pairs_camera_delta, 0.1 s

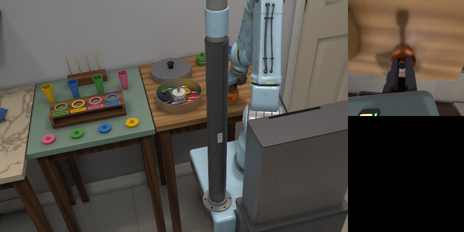R 247 -120 1508, -6 58 81, 89 -34 31, 14. Base. Camera 1798, -8 -77 -63

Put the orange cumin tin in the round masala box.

position x=-6 y=-14 z=-13 rotation rx=-0.1 ry=-0.7 rz=+0.1 grip=-14 | base forward=+0 left=+0 turn_left=+0.0
